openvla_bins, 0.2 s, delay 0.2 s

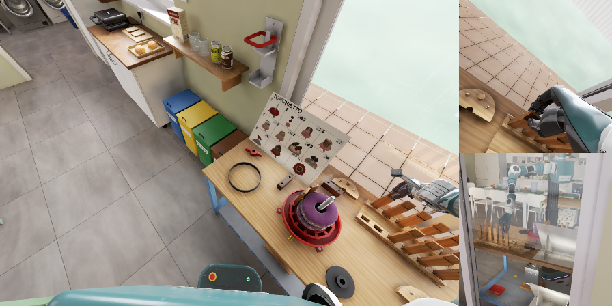R 664 168 702, 1 58 81, 75 -54 38, 5, tips 15 35 125, 24 55 126, 7 54 126, -10 42 56, -22 42 51. Base. Camera 821, 0 -58 -81

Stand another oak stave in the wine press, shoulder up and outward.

127 116 111 130 133 135 0 128 128 128 128 128 128 128 128 128 128 128 128 128 128 128 128 128 128
